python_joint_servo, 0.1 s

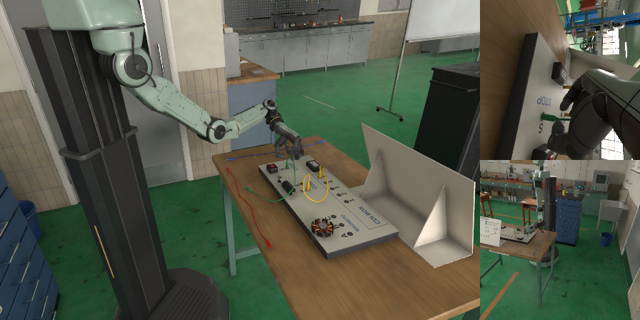R joints -71 39 56 -56 -107 37, 429 455 69, 9 -71 -70, 99 11 1, 12, tips 22 35 128, 23 78 130, 8 53 89, -14 48 80. Torso joints 680. Base. Camera 758 -650 700, -40 78 -48, 90 43 -5
arm.servo_j([-1.232, 0.676, 0.977, -0.983, -1.871, 0.642])
arm.gripper.move(0.012)
arm.move_thumb(0.022, 0.035, 0.128)
arm.move_index(0.023, 0.078, 0.130)
arm.move_middle(0.008, 0.053, 0.089)
arm.move_ring(-0.014, 0.048, 0.080)
torso.move(0.680)
base.move(0.000, 0.000, 0.000)

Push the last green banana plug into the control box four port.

arm.servo_j([-1.253, 0.758, 0.918, -0.982, -1.890, 0.643])
arm.move_ring(-0.013, 0.048, 0.079)
